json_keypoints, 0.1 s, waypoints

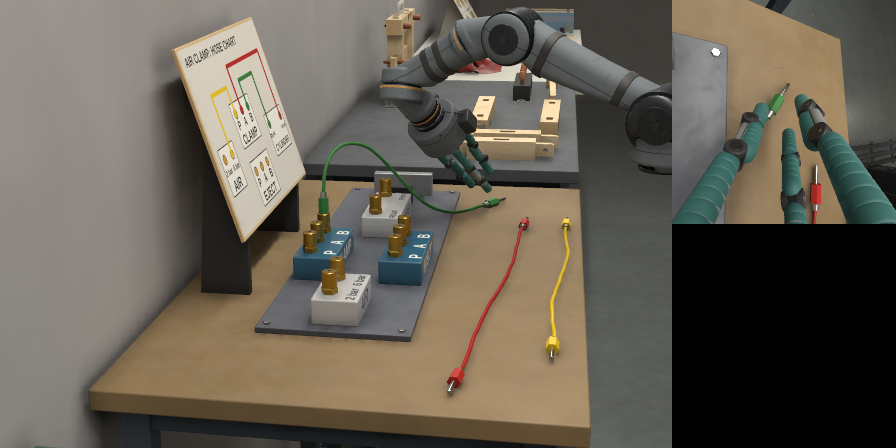R 528 -310 65, -45 -54 -71, -46 -54 71, 36. Base. Camera 393 1828 620, 19 -94 -29, -98 -19 -2
{"arm": {"points": [582.5, -244.9, 150.1, 540.9, -294.4, 45.2, 515.2, -325.0, 85.0]}, "base": [0.0, 0.0, 0.000]}

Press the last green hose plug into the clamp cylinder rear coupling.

{"arm": {"points": [582.0, -244.4, 151.3, 541.1, -293.9, 46.1, 515.2, -324.6, 85.7]}, "base": [0.1, 0.0, 0.000]}
